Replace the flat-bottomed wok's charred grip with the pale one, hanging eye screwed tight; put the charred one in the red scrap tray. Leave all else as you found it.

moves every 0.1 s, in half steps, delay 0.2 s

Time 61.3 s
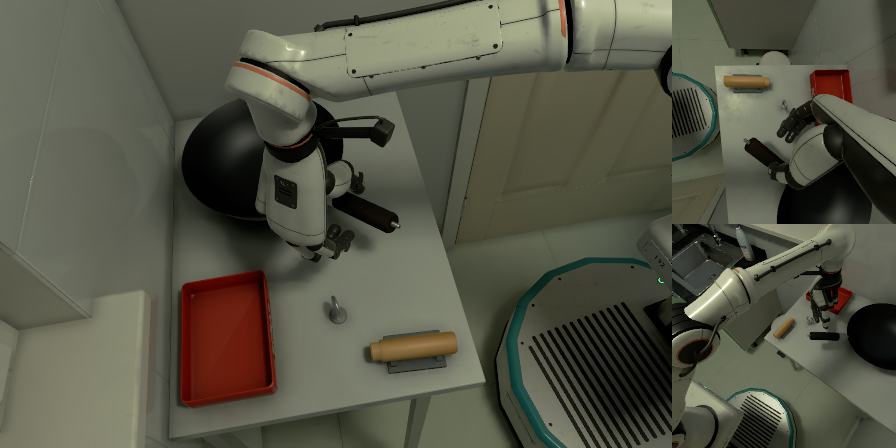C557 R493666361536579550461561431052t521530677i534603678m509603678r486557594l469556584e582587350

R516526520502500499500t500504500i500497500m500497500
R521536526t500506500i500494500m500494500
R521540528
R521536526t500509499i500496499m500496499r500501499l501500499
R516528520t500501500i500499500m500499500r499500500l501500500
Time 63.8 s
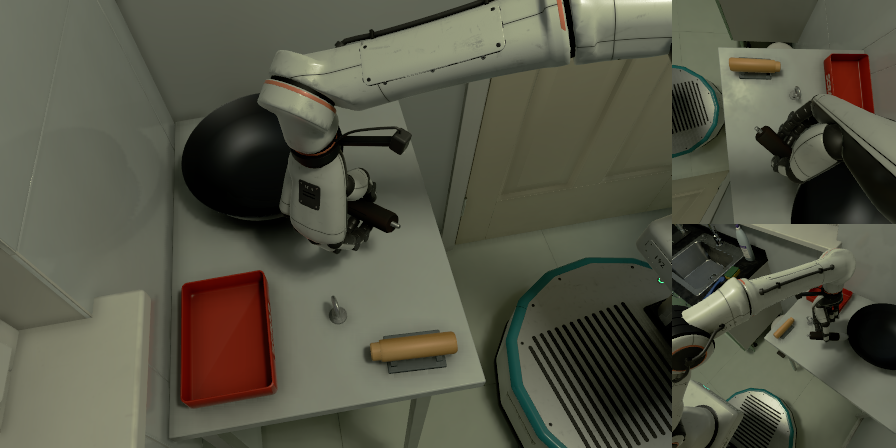C557 R499677369536578551461562432026t521543676i533590678m509591678r486558582l470558574e585584353

R553478454r500502499
R564474444
R571474439r500502499
R575472437
R570472437
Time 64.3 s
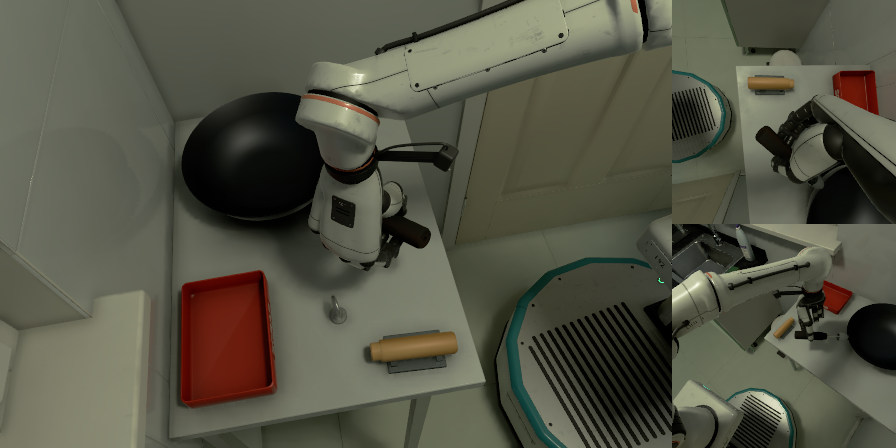C557 R512673357535578551461562432027t521542676i533590678m509591678r486560580l469559572e595574348

R544480442497506503500
R511488451497512508500
R456500463496520517500
R407512473494526524500
R383520480494530528500
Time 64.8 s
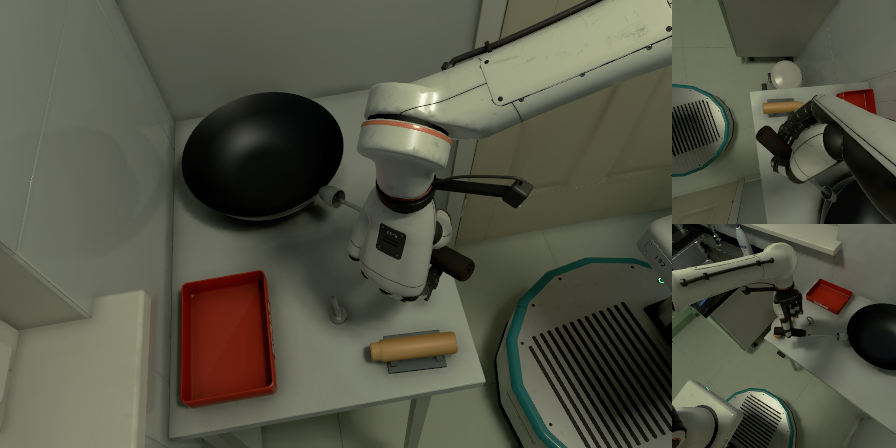C557 R522668341534581548454559434027t521543676i533590678m509591678r486561579l469559572e609565344

R381520481495532532500
R383518480494530534500
R381518481494530534500
R381520481494530534500
R383520478495528536500
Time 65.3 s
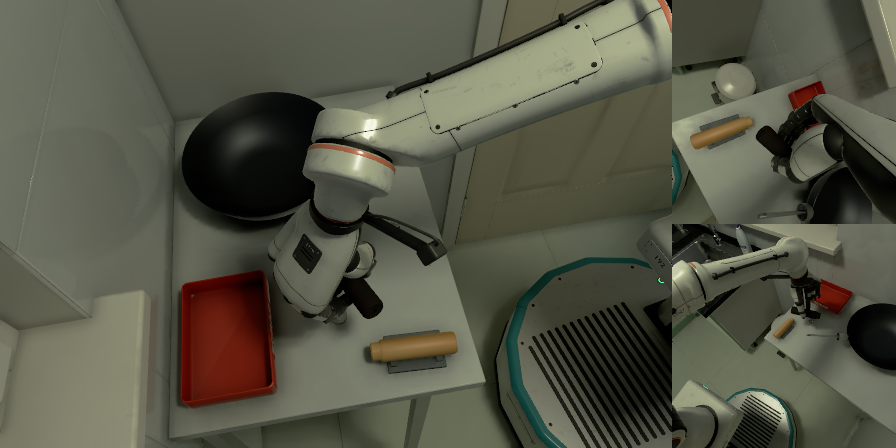C557 R490674335524590536424540450027t521543676i533590678m509591678r486561579l469559572e597572342

R385518477496528536500
R385518477496530536500
R392518479496526534500
R407516482496522529500
R431510488498516524500
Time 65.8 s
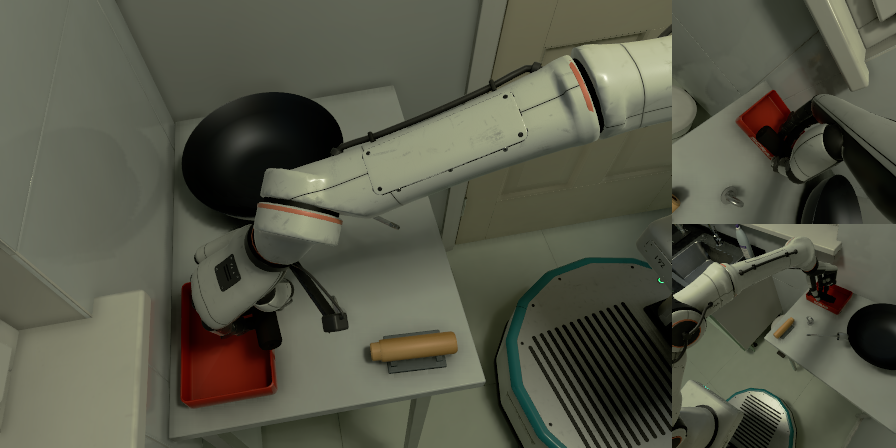C557 R457680328507596528405514474027t521543676i533590678m509591678r486561579l469559572e584585338

R457506493498510518500
R478500498500506511500
R492498501
hold
hold
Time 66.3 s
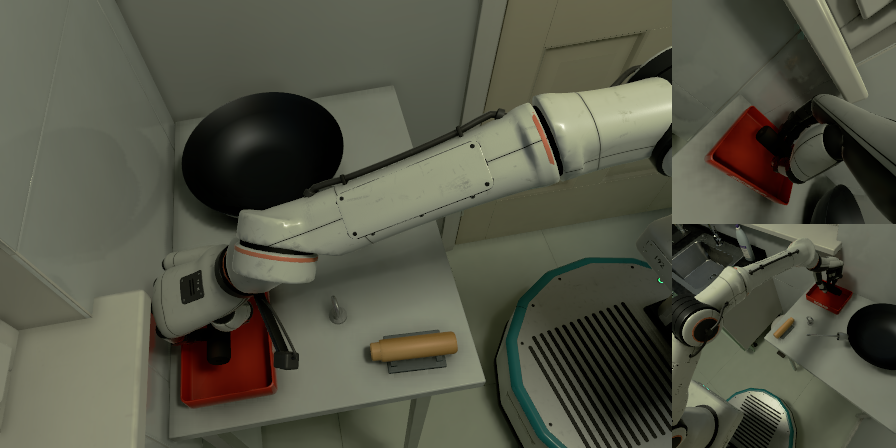C557 R443682325496597526401500485027t521543676i533590678m509591678r486561579l469559572e577595335

R500514504
R499534509
R499552509
R498556507499502503500
R500548504
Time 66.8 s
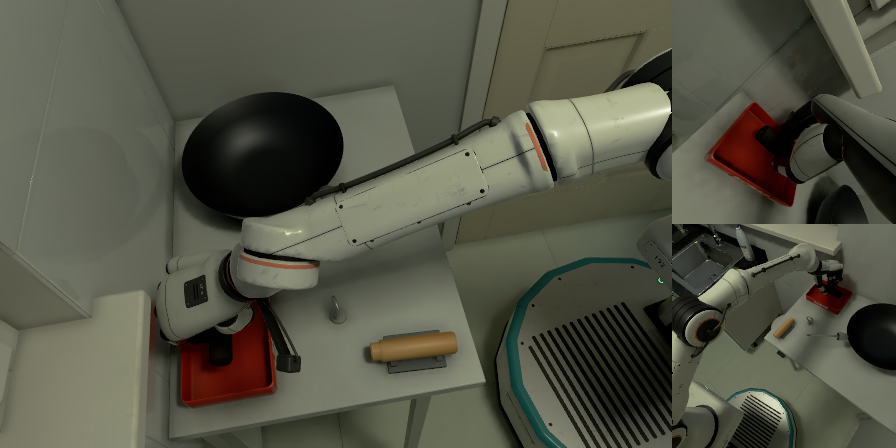C557 R442688326496597526401500485027t521542676i533590678m509591678r486561579l469559572e576596335

R501532502500500500500t501518495i499491497m499490496
R502512499t500506499i500497499m500497499
Rt500499500i500501500m500501500
R503498501t500499500
Rt500499500i500502500m500502500
